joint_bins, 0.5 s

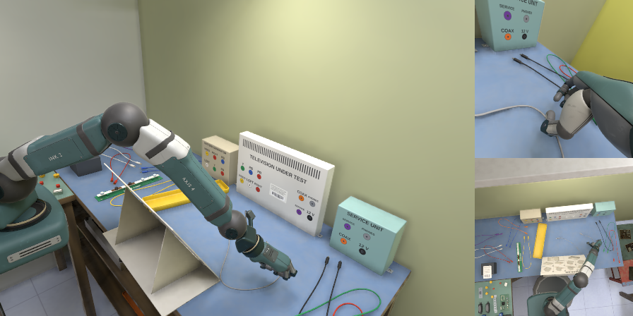R joints 47 56 86 -3 31, 550 -484 39, 32 11 -94, 31 -95 0, 13, tips 17 27 106, 17 67 108, 6 43 74. Torso joints 623. Base. Camera -24 -836 720, 66 62 -43, 70 -71 5

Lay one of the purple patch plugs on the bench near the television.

125 117 139 128 128 34 128 128 128 128 128 128 128 128 128 128 128 128 128
